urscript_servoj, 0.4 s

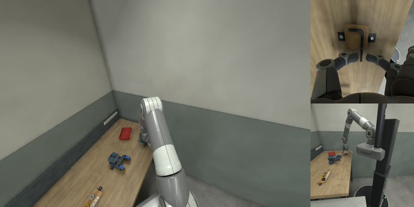R joints 11 54 2 99 -12 32 124, 605 -95 24, 0 0 -100, -76 -65 0, 19, tips 0 -22 158, 30 125 157, 0 20 160, -30 125 157. Torso joints 899. Base. Camera 18 115 937, 73 -39 -56, -47 -88 0
servoj([0.1994, 0.9403, 0.0343, 1.7192, -0.2009, 0.5614, 2.1654])
rq_move(224)
set_thumb([0.000, -0.022, 0.158])
set_index([0.030, 0.125, 0.157])
set_middle([0.000, 0.020, 0.160])
set_ring([-0.030, 0.125, 0.157])
set_torso([0.899])
set_base([0.000, 0.000, 0.0000])

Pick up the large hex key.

servoj([0.1974, 0.9564, 0.0319, 1.7134, -0.1959, 0.5456, 2.1690])
rq_move(226)
set_thumb([0.000, -0.020, 0.158])
set_middle([0.000, 0.018, 0.160])
set_base([0.000, 0.000, 0.0002])
